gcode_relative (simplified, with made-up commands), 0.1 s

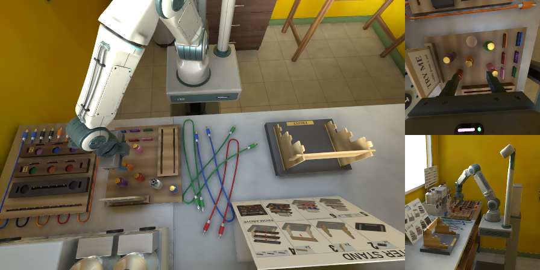R 479 -256 123, 0 0 -100, -100 -1 0, 65. Base. Camera 669 1 740, -40 3 -92, 6 100 1

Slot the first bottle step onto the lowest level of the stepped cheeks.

G91 G1 X-0.7 Y-24.0 Z-3.7
